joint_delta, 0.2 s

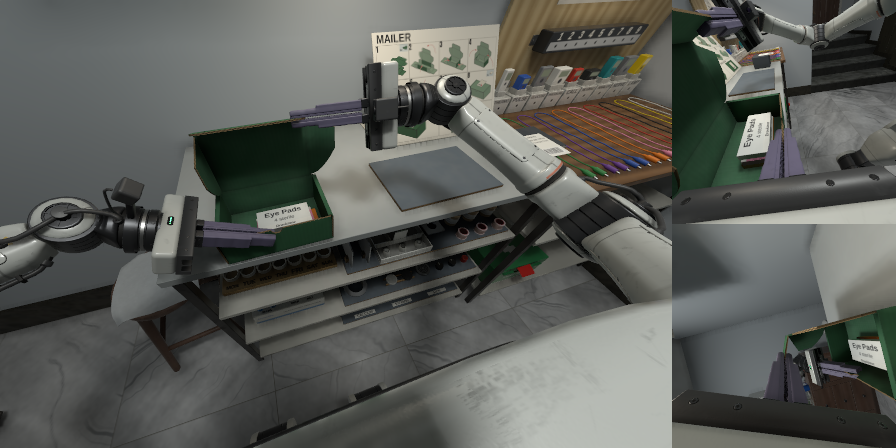R joints 53 47 -40 92 136 -55 50, 538 -84 224, 17 98 -6, -39 1 -92, 2. L joints 76 52 -90 104 -44 40 -69, 443 15 54, 0 -89 -45, -100 0 0, 3. Torso joints 221. Base. Head -18 49. Camera 144 -24 407, 62 -20 -76, -31 -95 0

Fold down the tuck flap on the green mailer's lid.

R403458582505471494191498 L500495501497501507496497 B500500500
